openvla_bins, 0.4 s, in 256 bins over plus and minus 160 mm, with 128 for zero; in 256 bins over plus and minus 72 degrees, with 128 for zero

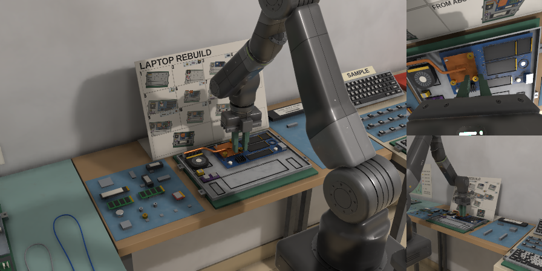R 110 34 1456, 0 85 53, 94 -19 30, 20. Base. Camera 835, -1 -85 -52

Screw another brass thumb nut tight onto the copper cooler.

129 128 128 128 50 79 46 128 128 128
